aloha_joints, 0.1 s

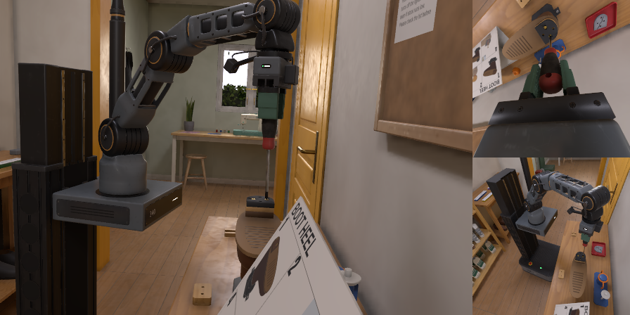R joints 30 35 52 0 93 160, 533 -268 373, 1 0 -100, 16 99 0, 31. Torso joints 505. Base. Camera 637 -1035 390, -21 97 -14, 97 22 5
[0.516, 0.608, 0.906, 0.001, 1.619, 2.784, 0.33, 0.505, 0.000, 0.000, 0.000]

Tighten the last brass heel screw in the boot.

[0.517, 0.606, 0.908, -0.004, 1.623, 2.372, 0.23, 0.505, 0.000, 0.000, 0.000]
